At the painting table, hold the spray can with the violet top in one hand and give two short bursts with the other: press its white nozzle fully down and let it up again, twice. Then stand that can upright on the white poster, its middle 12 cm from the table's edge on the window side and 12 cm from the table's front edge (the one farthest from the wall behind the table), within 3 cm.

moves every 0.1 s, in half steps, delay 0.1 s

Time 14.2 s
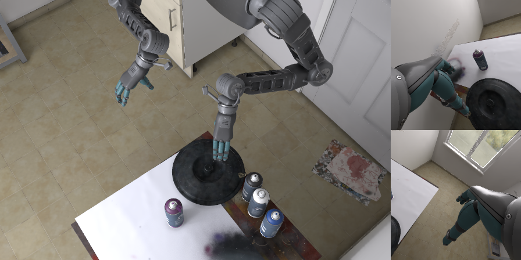C560 R443802460500600500417500444096t515488623i521606624m504606625r487607622e428779554 L517819422501600500514500599096t515512623i521394624m504394625r487393622e601794483

hold
B500500503
B500500511
B500501522
B500501534
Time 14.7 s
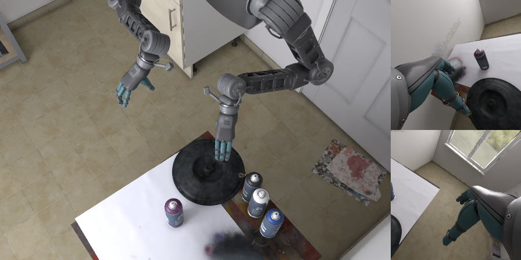C560 R445802458500600501419500442096t515488623i521606624m504606625r487607622e428779553 L520819422501600500512500599096t515512623i521394624m504394625r487393622e602794484

B500501544
B500501553
B500502560
B500502567
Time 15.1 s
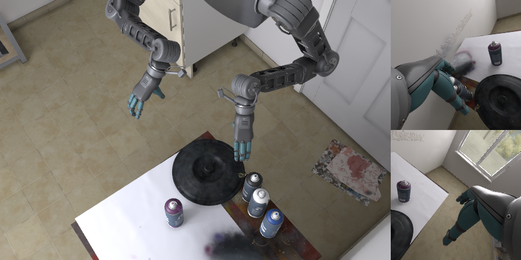C560 R457802447500600501427500431096t515488623i521606624m504606625r487607622e427779540 L536819421501600500498500600096t515512623i521394624m504394625r487393622e609794494

B501502573
B501502576
B500502578
B500502578
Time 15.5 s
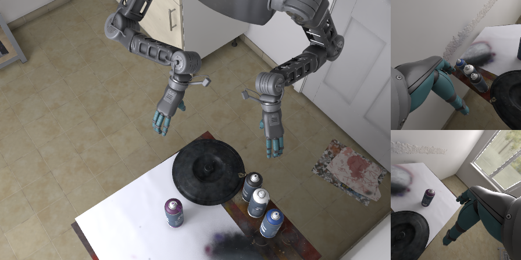C560 R479802432500600501444500417096t515488623i521606624m504606625r487607622e429779517 L562819425500600500476500597096t515512623i521394624m504394625r487393622e616794511

B501502577
B502502574
B501502570
B500502564
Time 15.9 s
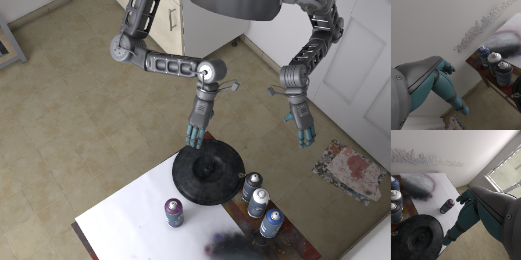C560 R505802423500600501465500406096t515488623i521606624m504606625r487607622e437779493 L587819434500600500454500589096t515512623i521394624m504394625r487393622e620794531

B501501556
B501500547
B501501537
B501501527
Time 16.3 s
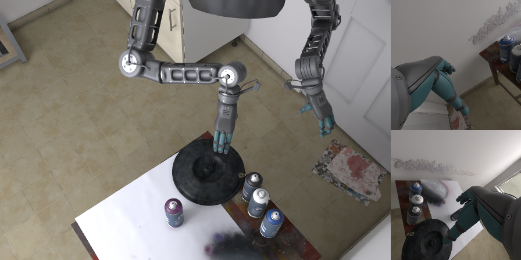C560 R524802420500600500481500402096t515488623i521606624m504606625r487607622e446779477 L603819444500600500440500580096t515512623i521394624m504394625r487393622e620794546

B500500516
hold
hold
hold
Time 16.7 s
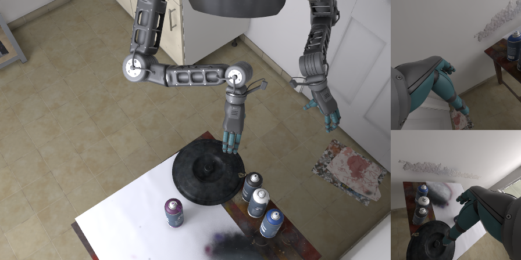C560 R529802420500600500485500401096t515488623i521606624m504606625r487607622e449779472 L607819448500600500437500578096t515512623i521394624m504394625r487393622e619794551

hold
hold
hold
R500506500 L500506500
R500514500e500514500 L500514500e500514500
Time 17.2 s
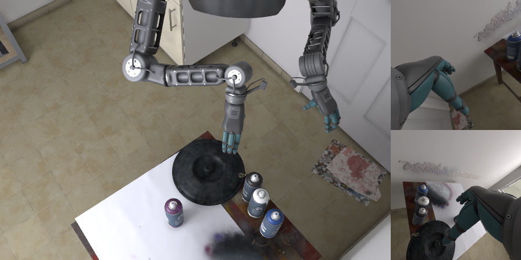C560 R528802420500600500484500401096t515488623i521606624m504606625r487607622e449779473 L607819447501600500437500578096t515512623i521394624m504394625r487393622e619794551

R500524500e501526498 L500524500e501528498
R500532500e501536498 L500532500e501538498
R500538500e500540500 L500538500e500540500
R500546500e499544502 L500546500e499542502
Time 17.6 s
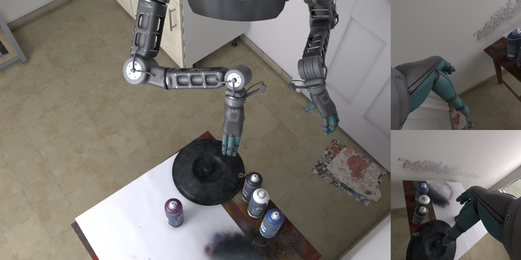C560 R528807420500600500484500401096t515488623i521606624m504606625r487607622e449784473 L607824447501600500437500578096t515512623i521394624m504394625r487393622e619799551

R500554500e499546504 L500554500e499540504
R500550500e499544502 L500550500e499540504
R500542500e500540500 L499542502e499540502
R500538500e500540500 L500538500e500540500
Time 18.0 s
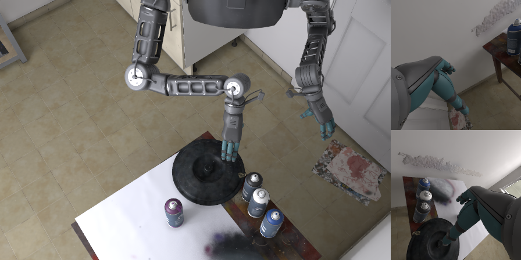C560 R529818420500600501485500401096t515488623i521606624m504606625r487607622e449794473 L607835447501600500437500578096t515512623i521394624m504394625r487393622e619808551

R500540500e500540500 L500540500e500540500
R500540500e500540500 L500540500e500540500
R498538499e500540500 L500538500e500540500
R498540499e500540500 L500540500e500540500
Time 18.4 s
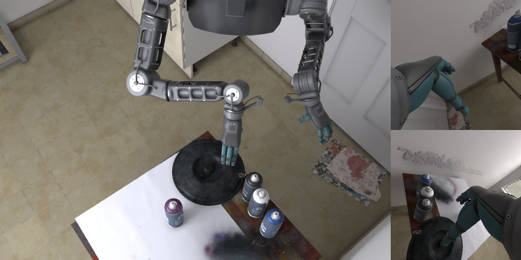C560 R529827420500600500485500401096t515488623i521606624m504606625r487607622e449802473 L607844447501600500437500578096t515512623i521394624m504394625r487393622e619816551

R500540500e500540500 L500540500e500540500
R500538500e501540498 L500538500e500540500
R500540500e500540500 L500540500e500540500
R500540500e500540500 L500540500e500540500
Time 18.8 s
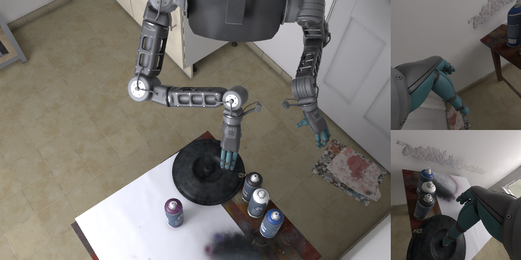C560 R528835420500600500484500401096t515488623i521606624m504606625r487607622e449811473 L607853447501600500437500578096t515512623i521394624m504394625r487393622e619825551

R500538500e501540498 L500538500e500540500
R500540500e500540500 L500540500e500540500
R500538500e500540500 L500540500e500540500
R500540500e500540500 L500540500e500540500
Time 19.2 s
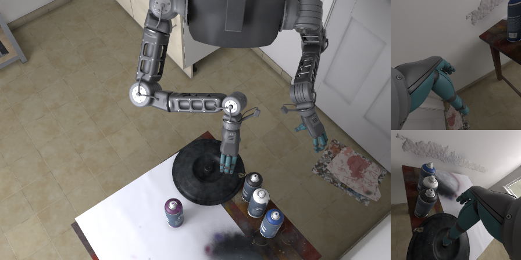C560 R528844420500600500485500401096t515488623i521606624m504606625r487607622e449820473 L607861447501600500437500578096t515512623i521394624m504394625r487393622e619834551

R500540500e500540500 L500540500e500540500
R500540500e500540500 L500540500e500540500
R500538500e501540498 L500538500e500540500
R500540500e501540498 L500538500e500540500
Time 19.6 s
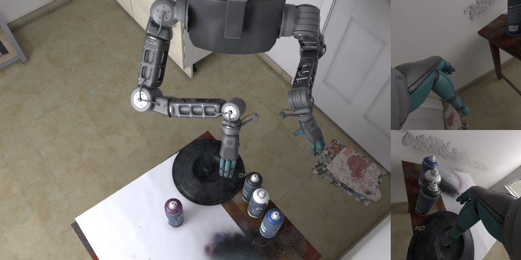C560 R528853420500600500485500401096t515488623i521606624m504606625r487607622e449829473 L607870447501600500437500578096t515512623i521394624m504394625r487393622e619843551

R500538500e500540500 L500538500e500540500
R500538500e500540500 L500540500e500540500
R500540500e500540500 L500540500e500540500
R500538500e501540498 L500538500e501540498
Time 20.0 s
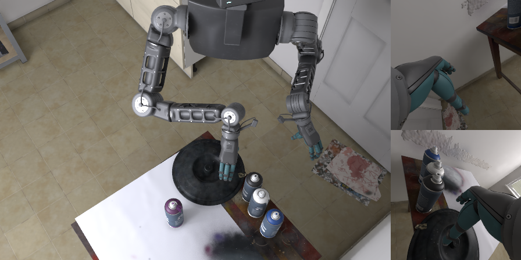C560 R528861420500600500484500401096t515488623i521606624m504606625r487607622e449837473 L607879447501600500437500578096t515512623i521394624m504394625r487393622e619851551

R500532500e501538496 L500530500e501542496
R500522500e501530496 L500522500e501534496
R500512500e501516498 L500512500e501518498
hold
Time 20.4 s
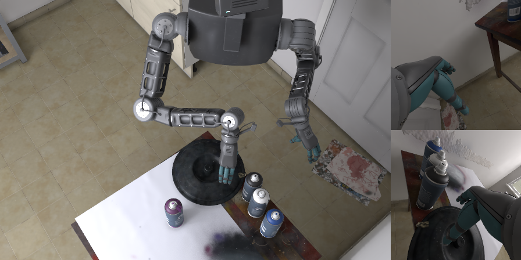C560 R528868420500600500484500401096t515488623i521606624m504606625r487607622e449845473 L607885448501600500437500578096t515512623i521394624m504394625r487393622e619860551

hold
hold
Lt511493502i500495498m500498500
Lt543468499i502485493m500490498r500495498
Lt559437483i504470481m500476494r498486495
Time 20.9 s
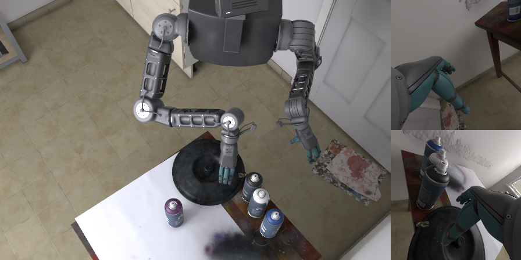C560 R528869420500600500484500401096t515488623i521606624m504606625r487607622e449846473 L607886448501600500437500578096t522508624i521392623m504393625r487393622e619861551

Lt545415463i505471479m500462483r496472485
Lt501414453i504476479m500465480r496470480
Lt483444467i502489489m501483488
Lt483476486i501497497m501492492r499493494
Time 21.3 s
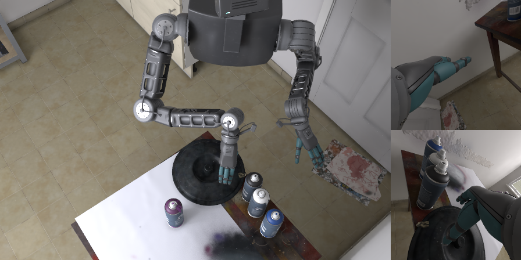C560 R528869420500600500484500401096t515488623i521606624m504606625r487607622e449846473 L607886447501600500437500578043t573412584i526359601m504351607r484362605e619861551

Lt491495498i498507507m500502501
Lt495509507i491534524m499528516r500518513
Lt490523512i491566528m499582514r503563518
Lt480537509i494575518m502599475r506594487
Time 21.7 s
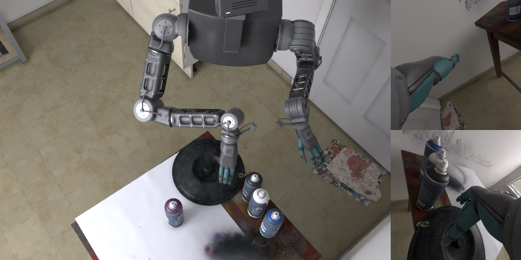C560 R528869420500600500484500401096t515488623i521606624m504606625r487607622e449846473 L607886447501600500437500578017t557404582i521378616m504367617r483369610e619861551

Lt469544498i499560503m503572454r506577454
Lt474534493i500532496r504537449
Lt484518494i500512497
Lt493507498i500504499m500501494r500501491
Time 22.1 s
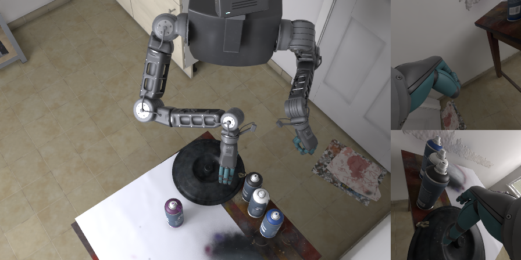C560 R528869420500600500484500401096t515488623i521606624m504606625r487607622e449846473 L607886448501600500437500578000t527451583i517448626m506456579r490459571e619861551

Lt496504498i500503499m500500496
R496500499499500498500 L497496495499502502500r500500499
R492498498497502495500 L493490488497504503500
R485498496496504493500 L486482475496508505500i500501500
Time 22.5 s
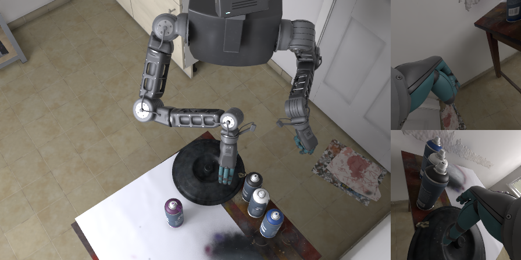C560 R528869420501600500484500401096t515488623i521606624m504606625r487607622e449846473 L606885447500600500438500578000t521456580i517452624m506456574r490460566e619861551

R477498493494504490500 L481474464493512509500i500501500
R469498493494504486500 L474462453490518512500i500501500
R460498493492506483500 L465452447490522514500i500499500
R454496493490506478500 L459446440487526515500i500499500
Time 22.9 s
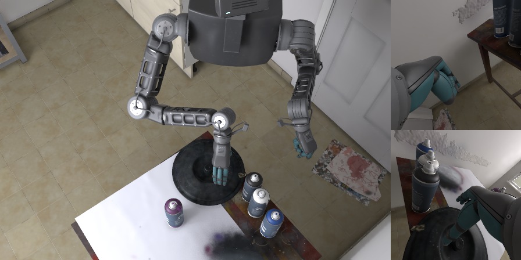C560 R523868418510599495481497402096t515488623i521606624m504606625r487607622e442847477 L601879438492600495447500585000t521456580i517453624m506456574r490460566e620863544

R449494490488508476500 L453442437487528517500
R444496491489510474500 L450440440485528517500i500498501
R442496492489510474500e432494556 L447440444485528515500i500498501e505506431
R441494494487508473500e432488558 L444442449486530513500e505504431
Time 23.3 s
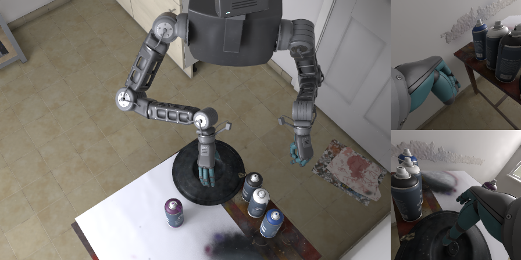C560 R512867416527595486474493404096t515488623i521606624m504606625r487607622e430848487 L590866425479597488465504594000t521456580i518454624m506456574r490460566e620867529

R440492493487508473500 L439444452486530513500
R437494495487510473500 L436444455484530512500
R437494495487510473500 L433444458485530510500
R440494493487508473500 L429444463483532508500
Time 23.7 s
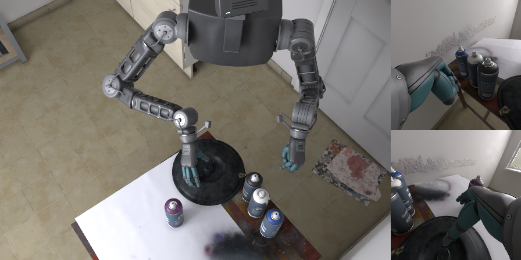C560 R499865414544586474466490407096t515488623i521606624m504606625r487607622e415846500 L576853414468593484487513598000t521456580i518452624m506456574r490460566e620867514

R442494492487508473500 L427444465483532508500
R442496492489510474500e459472555 L422444467484530506500
R443496490489510474500e465472550 L419446471484530504500
R443498488487510473500e476480549 L414448474484530504500
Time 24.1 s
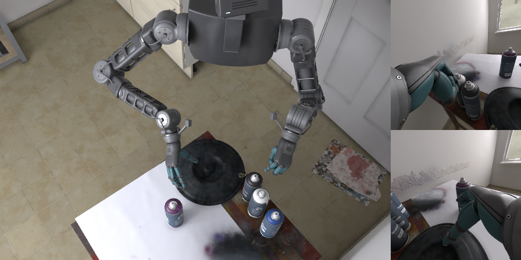C560 R487863412558573463457489410096t515488623i521606624m504606625r487607622e405840513 L560841407459589481509524597000t521456580i518452624m506456574r490460566e617866499

R445500489487510473500e482488549 L413450475483530501500
R449500488487510473500e492496543 L411452477484530499500
R451500484487510473500 L408454478484528498500
R454504481487510473500 L407458478482526497500
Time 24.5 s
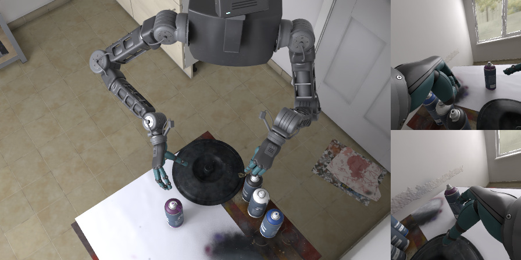C560 R476862409568556452449490415096t515488623i521606624m504606625r487607622e401837524 L540830401455587481531535588000t521456580i518452624m506456574r490460566e610862484

R456506479487510473500 L404464479483526495500
R461508476487510473500 L402466479483524493500e475458435
R464510471487510473500 L402470479483520493500e481452434
R469512468488508476500 L403476475484518491500e485446435
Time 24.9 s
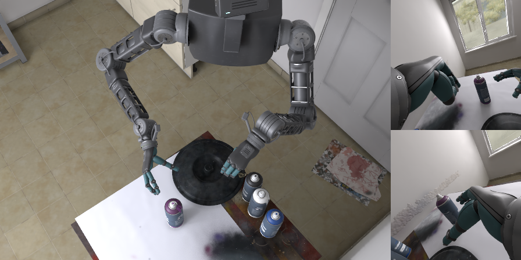C560 R467863403573537443441493420096t515488623i521606624m504606625r487607622e405843531 L519822396455587478548544576000t521456580i518452624m506456574r490460566e602855470

R471514469488508476500 L401482474482518491500e490434433
R475514470488508478500 L404486473482516491500e486430438
R481514472490508478500 L413492471484512491500e485428444
R486512475492508483500 L426496475488510492500e489430451
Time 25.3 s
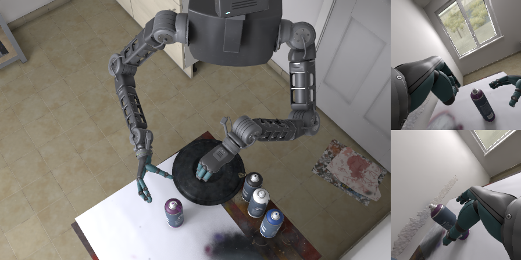C560 R461865396575518436436496423096t515488623i521606624m504606625r487607622e416853532 L498818390459587473560548563000t521456580i518452624m506456574r490460566e599841455

R488510478494506486500 L442498477490506493500e491438460
R492508483494504490500 L459500482491504495500e488458476
R495506488498502493500 L472500488e487478488
R500504494499502496500 L487500496498502499500e493492496
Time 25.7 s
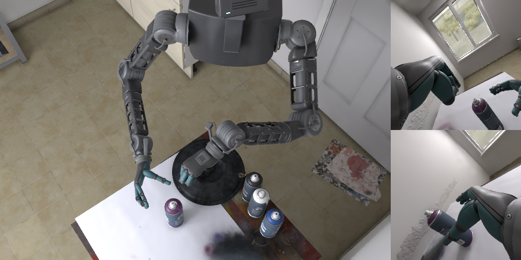C560 R459867392574508433433499426096t515488623i521606624m504606625r487607622e424859531 L486817385462587468566550557000t521456580i518452624m506456574r490460566e596828447

hold
L500500500
hold
hold
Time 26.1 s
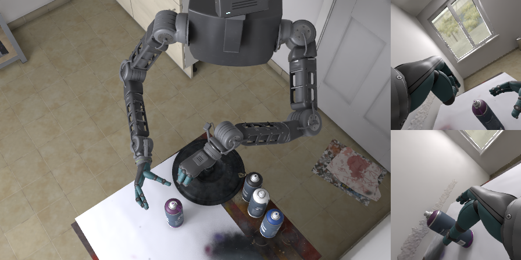C560 R459867391573507432432500426096t515488623i521606624m504606625r487607622e426860530 L485817385462587468566550556000t521456580i518452624m506456574r490460566e595827446

hold
R508504492t500505501i500495501m500495500r500495500
R519510483499500498500
R532518469495500496500i500495501m500495500r500495500
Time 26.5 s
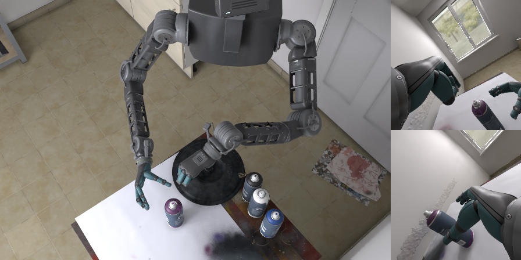C560 R460868390573507432432500426096t515491624i521602625m504604625r488604622e426861529 L485817385462587468566550556000t521456580i518452624m506456574r490460566e595827446

R543524458493500494500t500505501m500499500r500497500
R550524456495500495500t500511502i500494501m500498500
R549518458497500495500t500501500i500499500
R544512461
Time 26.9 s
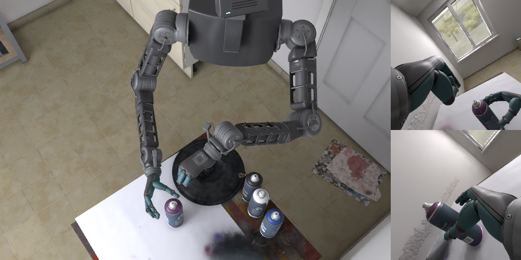C560 R470872382574501432432500426085t515499625i521597626m504600625r488600622e437866522 L485817385462587468566550556000t521456580i518452624m506456574r490460566e595827446

R542506462
R536502467
R530502473t500506500i500495500m500494500r500494500
R520500481t500512500i500489500m500488500r500488500
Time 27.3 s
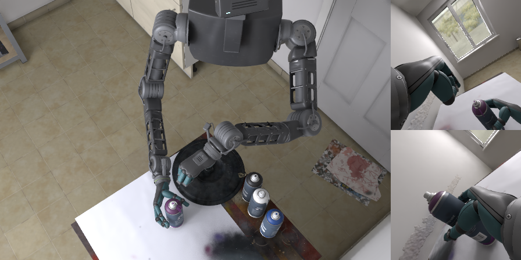C560 R478873374574500432432500426089t515495624i521598626m504600625r488600622e446868513 L485817385462587468566550556000t521456580i518452624m506456574r490460566e595827446

R512500489t500512500i500489500m500488500r500488500
Rt500511500i500490500m500488500r500488500
Rt500511500i500489500m500488500r500488500
Rt500504500i500496500m500495500r500495500
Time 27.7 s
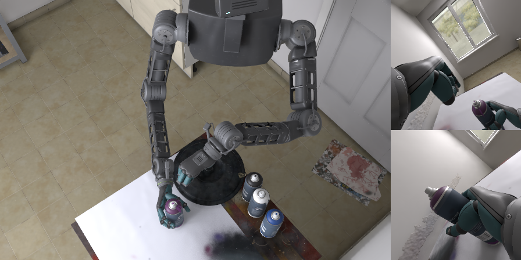C560 R481874372574500432432500426060t515509625i521585626m504584625r488584622e449868511 L485817385462587468566550556000t521456580i518452624m506456574r490460566e595827446

Rt500503500i500496500m500495500r500495500
Rt500497500i500495500m500495500r500495500
hold
Ri500494500m500495500r500495500
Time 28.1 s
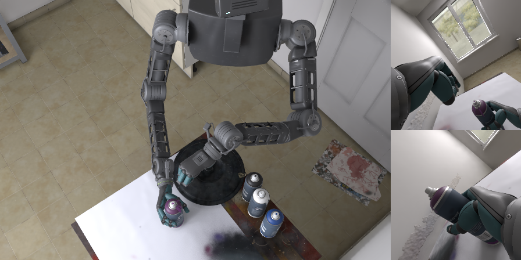C560 R481873372574500432432500426050t515512625i521578626m504577625r488576622e449868511 L485817385462587468566550556000t521456580i518452624m506456574r490460566e595827446

R500500500i500500499m500495500r500495500
Ri500501500m500495500r500495500
Rm500495500r500495500
Rm500495500r500495500
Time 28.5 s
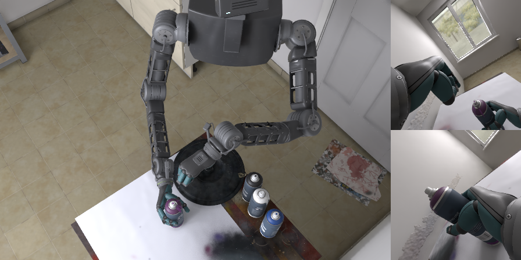C560 R481873372574500432432500426049t515510625i521577625m504571625r488571622e449868511 L485817385462587468566550556000t521456580i518452624m506456574r490460566e595827446

Rm500495500r500499500
Rm500495500r500501500
Rm500495500
Rm500495500
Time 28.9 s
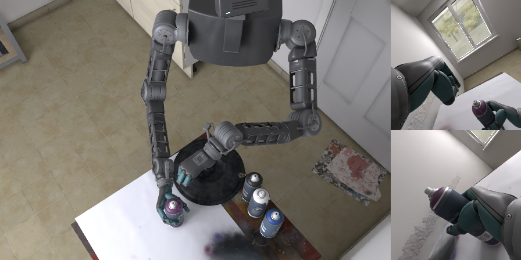C560 R481873372574500432432500426046t515510625i521577626m504565626r488570622e449868511 L485817385462587468566550556000t521456580i518452624m506456574r490460566e595827446

Rt500511499i500494499m500498499r500498499
Rt502529495i500485497m500494497r500496499
Rt503543488i499477494m500489494r500494498
R500498500t503541486i499477493m500486493r500493498 L500502500
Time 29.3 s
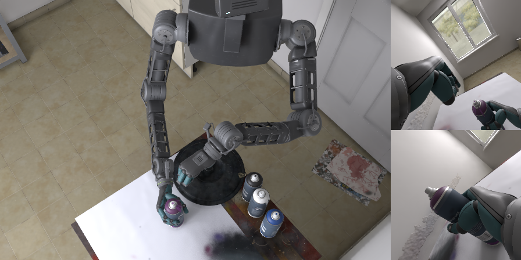C560 R481873372574500432432500426035t516518623i521572625m504563625r487569622e449868511 L485817385462587468566550556000t521456580i518452624m506456574r490460566e595827446

R500492500t503536489m501486494r501492498 L495506495
R500484500t502533490i500480495 L489514487
R500468500r501493498 L478524475
R499456498 L472532465
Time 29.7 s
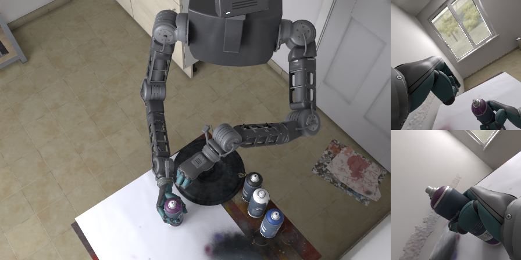C560 R481872372574500432432501426029t516521622i521569623m504561624r488568621e449868511 L483819383462587468566550556000t521456580i518452624m506456574r490460566e594827446

R499452498 L472536467
R500454500 L477534473
R502464501 L482526482
R500476500 L491516489
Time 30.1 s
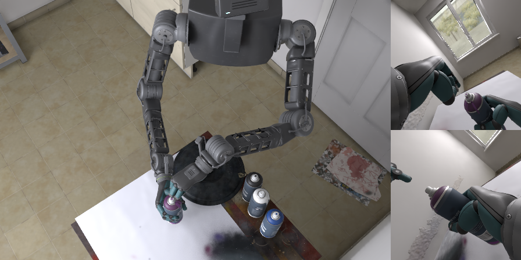C560 R481862372574500432432501426030t516521622i521569623m505561624r488568621e445867510 L478827376462587468566550556000t521456580i518452624m506456574r490460566e588827446

hold
R500494500 L500502500
L500502500
hold
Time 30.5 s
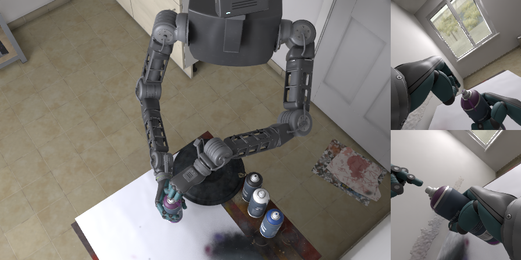C560 R481860372574500432432501426030t516521622i521569623m505561624r488568621e444866510 L477828376462587468566550556000t521456580i518452624m506456574r490460566e586827446

hold
L501508502
L503518505
L503532505
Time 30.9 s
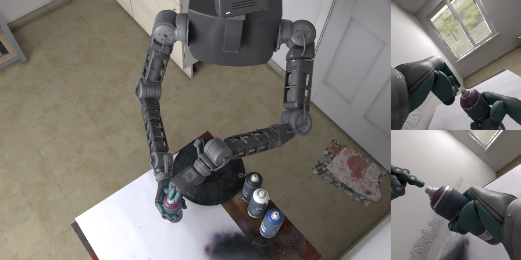C560 R481860372574500432432500426030t516521622i521569623m505561624r488568621e444866510 L477830376462587468566550556000t521456580i518452624m506456574r490460566e587828447

L501542502
L502542501
R501490498498500501500 L502542499
L503536497i500502499
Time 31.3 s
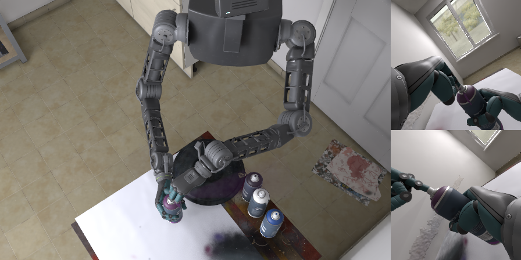C560 R480862372574500432432501426029t514521622i520570623m504561624r487568621e444866510 L477835377461586467565551556000t521456580i517450625m506456574r490460566e588831449

Rt505536489m500490496r500495499 L503534497
hold
R502480499 Li501507498
Li501509497
